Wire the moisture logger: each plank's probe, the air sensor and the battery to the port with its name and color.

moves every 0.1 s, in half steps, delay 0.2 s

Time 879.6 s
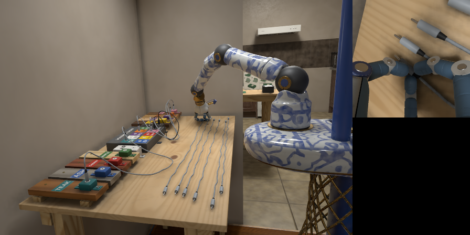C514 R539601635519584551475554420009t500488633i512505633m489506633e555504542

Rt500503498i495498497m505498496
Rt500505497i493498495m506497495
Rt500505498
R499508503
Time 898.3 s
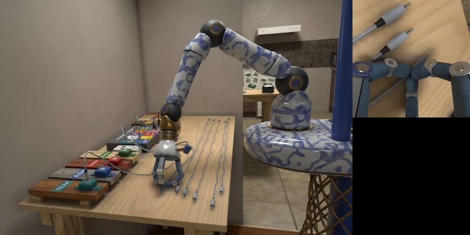C514 R483601428486584448406473481003t500490632i507504629m492506633e534485485

R500482500t500503498i500500501m504496497
R500478500
R500474500
R500468500
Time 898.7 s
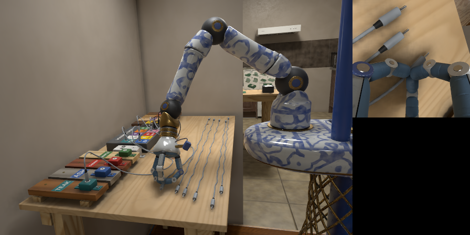C514 R483598428486584448406473481002t500490632i506503629m492506633e536483485

R500466500
R502480499e520474486
Re513484490
hold
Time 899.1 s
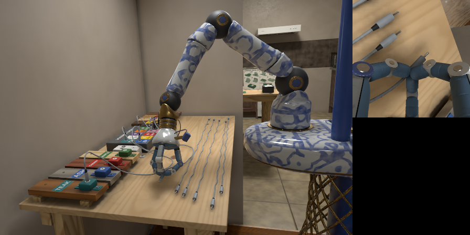C514 R483591428486584448406473481002t500490632i506503629m492506633e539478483

hold
hold
R494492501508494502500
R485480502517486506500
R477466500529480510500
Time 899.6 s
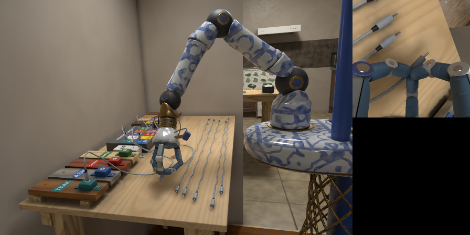C514 R484590428486584448406473481002t500490632i506503629m492506633e540477482

R472458500538476513500
R467454499540474513500t500504498i498499500m505495496
R465456500541474515500t500505497m506495495
R463460501541472515500i498499499
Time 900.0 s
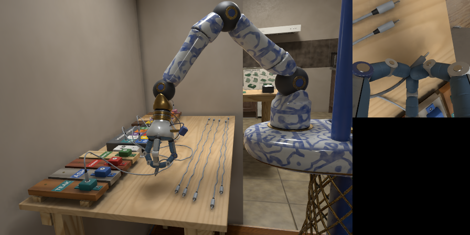C514 R478582429486593466413473459002t500490632i506503629m492506633e546472466

R462462502541472515500t500505497i498499499
R457464502543472514500
R457466502543474514500
R454468501542474517500
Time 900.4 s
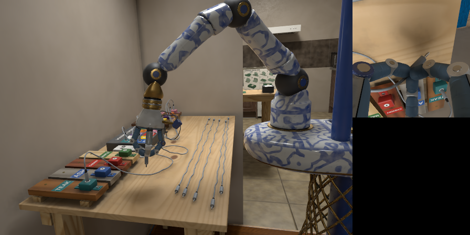C514 R469573430480598492427480435002t500490633i506503629m492506633e549473454

R455470503541472515500
R455470503543472514500
R454472504541472515500
R454472504541472515500
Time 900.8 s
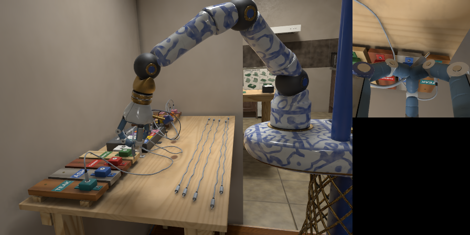C514 R459565432469594517444496417002t500491633i506503629m492506633e550478444

R456474505541474515500
R456480505540476516500
R457486507536476514500
R458496508532478511500
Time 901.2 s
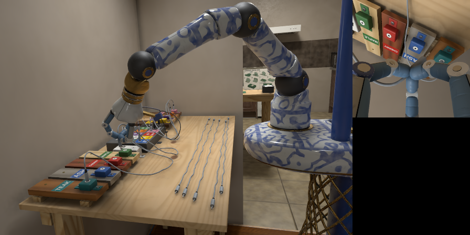C514 R450559433457583534459515410002t500491633i506503629m492506633e550482438

R460510512527482510500
R464530514518488508500
R469546518510494506500
R473556521e484534493
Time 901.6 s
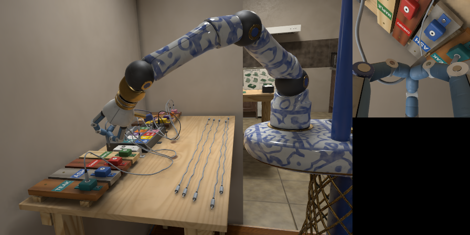C514 R441557435444570545471534411002t500491633i506503629m492506633e549489433

R476558519501498502500
R482548513t500504498i499500500m505496496
R489536509
R496520505
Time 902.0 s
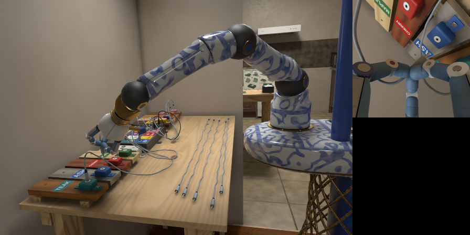C514 R434568439441566546473538412002t500491633i506503629m492506633e544498431

Ri499499500m505495496
hold
hold
hold
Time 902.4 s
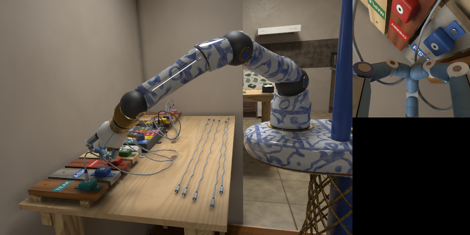C514 R433573440441566546473538411002t500491633i506504630m492507633e542501431

hold
R507508500503498501500
R512514500505496501500
R506514499
R497514499
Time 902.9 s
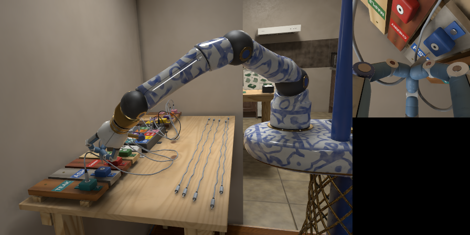C514 R433573440440566546474538411002t500491633i506503630m492506633e543500431

R492514502
R494514501
R496510500
R497508499
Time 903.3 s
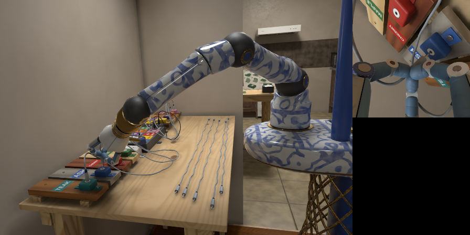C514 R433576440439565547474540412002t500491633i506503630m492506633e543502430

R500510500
R503512501
hold
hold
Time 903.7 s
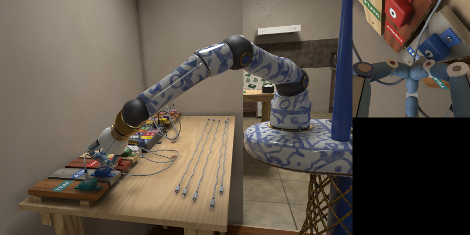C514 R433577440439565547474540412002t500491633i506503630m492506633e542504430

Rt500505497i498499499m507495495
Ri497498498
R500504500t500506496m508494494
Rt500507495i496497497m509493493
R500508500t500511492i491495493m514491488
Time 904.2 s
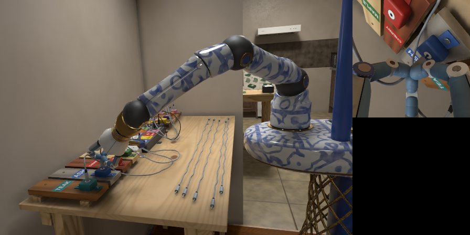C514 R433578440439564546475540412002t500491633i506503630m492506633e542504429

R502512499t500513490i489493490m517489485
R502516499
R501520502
R501522502i489493491
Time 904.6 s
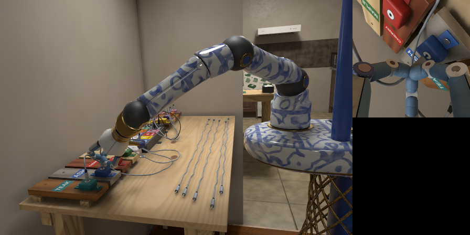C514 R433578440439564546474540412001t500491633i505503630m492506633e542504429

R501526502
R501528502
R499524503
R501526502
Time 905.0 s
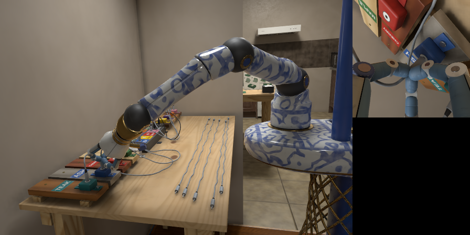C514 R433581439439564546474539412001t500490633i504503629m491506633e542506429

R501524502
R500516504
R500510504
R500506504
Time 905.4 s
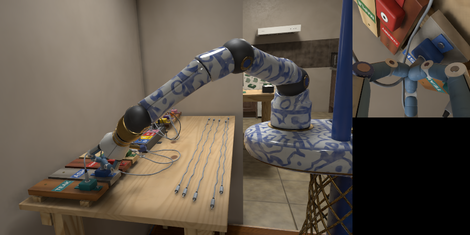C514 R433581439438564546474539412001t500490633i504502629m491505633e542506428

R500502504
R500500504
R501498502
R501498502
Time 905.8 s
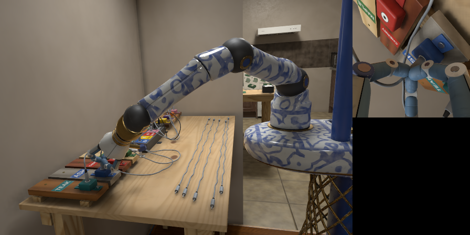C514 R433581439439564546475540412001t500491633i504503630m491506633e542506429

Rt500513490
Ri489493490
Rt500513490
Rm517488484
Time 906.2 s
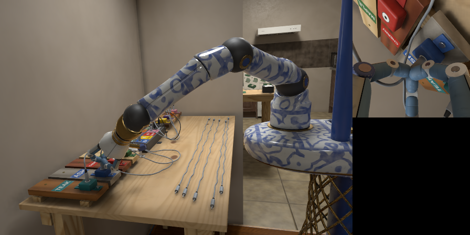C514 R433580440439565547475540412000t500491633i504503630m492507634e542505429

hold
Rt500513490
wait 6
Rt500511491i491494492m515489486
Rt500503495i499499497m506494492
Rt500493499i508504501m496501497
Rt500490500i512506503m492503499
Rt500489501m490503500
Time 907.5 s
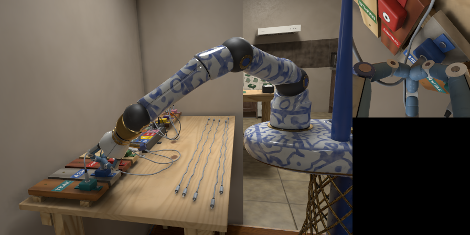C514 R433580440439565547475540412001t500491632i505503629m492507633e542505429

Rt500494500m493503501
Rt500498500m497501501
Rt500501500
R503498498m501500500
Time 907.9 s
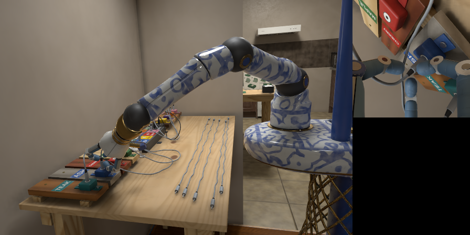C514 R433580440439565547475540412023t500480632i516509632m483510632e542505429

R510488494m501500500
R518474487
R527462479
R536448474t500496500i504502500m497502500
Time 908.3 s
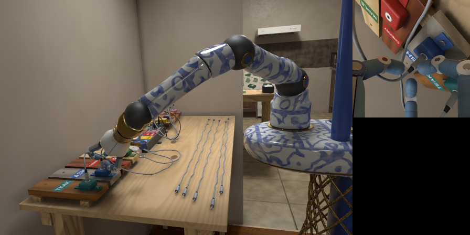C514 R435578439439565546475540412022t500481633i516509633m483510633e543504429

R543432467
R548430467499504498500i503502500
R551436468494506497500
R549454473485510495500
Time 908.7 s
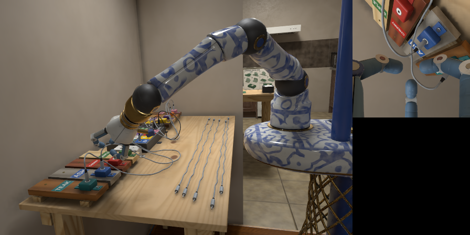C514 R443565432439564546474539412028t500478633i519511633m481511633e550494427

R550480482476516491500
R548504490470520488500
R545518497466524485500
R547528500463526485500
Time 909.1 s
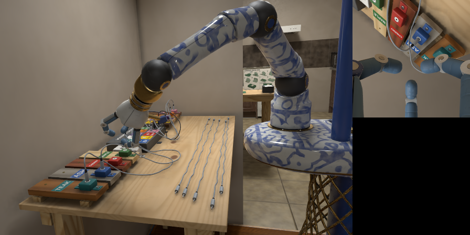C514 R454557427446573542468528410030t500477633i520511633m481511633e557483429

R545532501461526486500
R545534501459528485500
R543536502459528485500
R543536502460526484500
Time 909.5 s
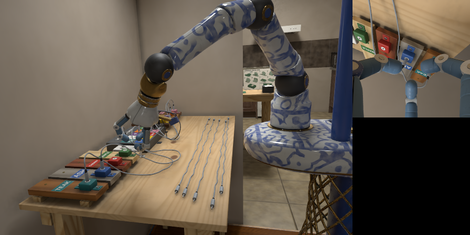C514 R464563427461588528452507412030t500477633i520511633m481511633e558477436

R544536504460526484500
R544538504459526485500
R546540503459526485500
R546542503459526485500
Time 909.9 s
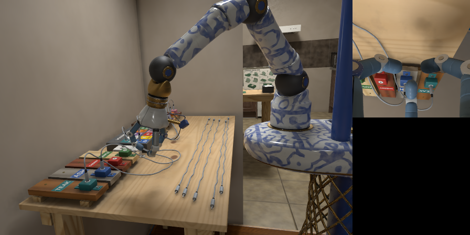C514 R475571427475597507435489425030t500477633i520511633m481511633e556471445

R544544504459526485500
R544546504460526484500
R544548504460526484500
R545552506459526485500
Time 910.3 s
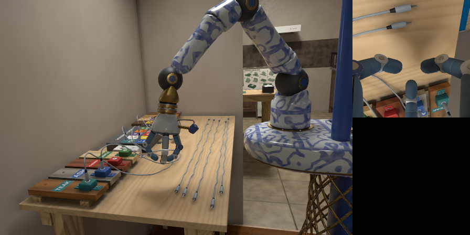C514 R485580426484597481420476445030t500477633i520511633m481512633e554468457

R544554507460526487500
R539548507463522489500e468522596
R531538505471518490500e477524586
R520526502482510492500
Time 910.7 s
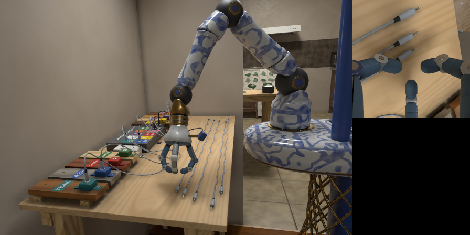C514 R495591426488589456409472469030t500477633i520511633m481512633e547471474

R509512499492504498500
hold
hold
hold
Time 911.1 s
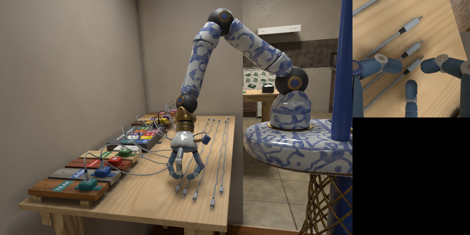C514 R498594426487584448406473479030t500477633i520511633m481512633e542476488

R489516502498500497500t500502500i499500500m501499500
R481528500497500495500t500508497i491495495m509494495
R481530500498500497500t500503500i498499500m502499500
R488526500499502498500t500505497i493496496m507496496
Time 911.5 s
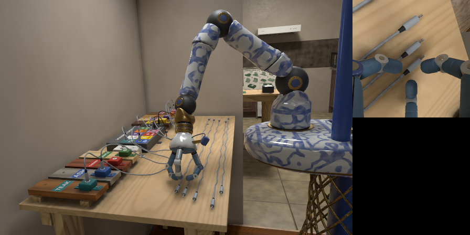C514 R496597426489584447406475479025t500480632i518511632m483510632e539479487

R496522500t500512493i485491489m515491489
R500518500t500501499i497498499m503498499
R500512500t500495504i506503505m494504505
R500506500t500490506
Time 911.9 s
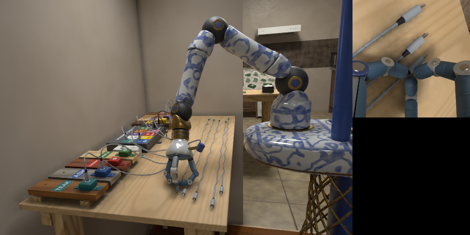C514 R495601426490584446405475480002t500490627i508504626m493503626e536483488

Rt500492505m489506507
Rt500493504m490505505
Rt500493504m490504505
Rm490504505
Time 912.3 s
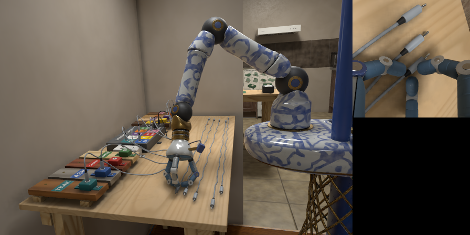C514 R495601426489584446405475480017t500483631i516509632m488508630e536483488

Rm490503505
Rm490502504
Rt500504501i496498500m501497501
Rt500505500m502496500
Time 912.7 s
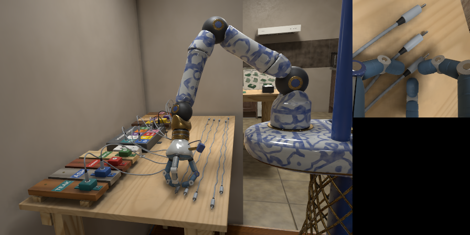C514 R495601426489584447405475480022t500481632i517509633m485511632e537482487

Rt500505500i495498500m503496500
Rt500505500i495498500m503495500
Rt500504500i496497500m503496500
Rt500504500i498499500m503496500
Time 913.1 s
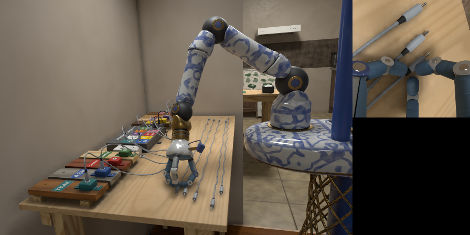C514 R495601427489584447405475480013t500486632i512507633m488510632e537482488

Rt500499500i501500500m503496500
Rm503496500
Rm503496500
Rt500501500i498499499m500498499
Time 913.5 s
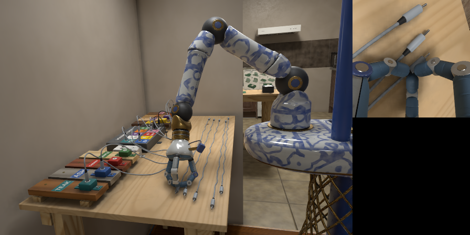C514 R495601426489584446405475480007t500488632i511507632m492506632e536483488

Rt500504498i495497497m503497496
Rt500505498i493496496m504496495
hold
hold
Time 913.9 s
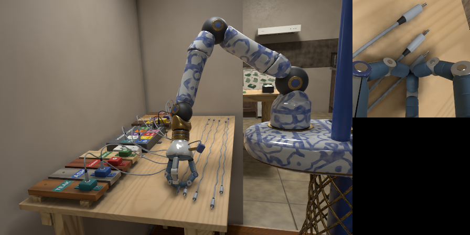C514 R495601426489584446405475480005t500488632i509505630m493506632e536483488

R499504498t500505498m505495496
R499498498
R499492498
R500486500i498500500m505495496
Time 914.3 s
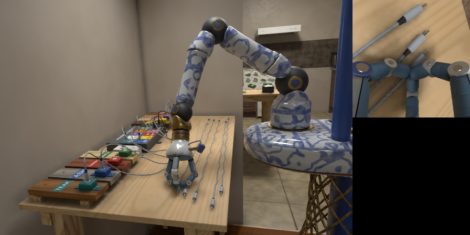C514 R495601426489584446405475480002t500490632i507503629m493506632e537482488

R501482502t500503498i499500500m504495496
R502478499
R502472499
R500466500
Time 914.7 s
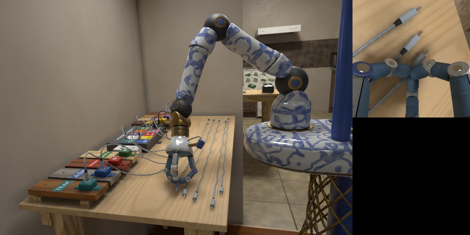C514 R495597426489584446405475480002t500490632i507503630m493506633e538480487

R501472502
R500488500
hold
hold
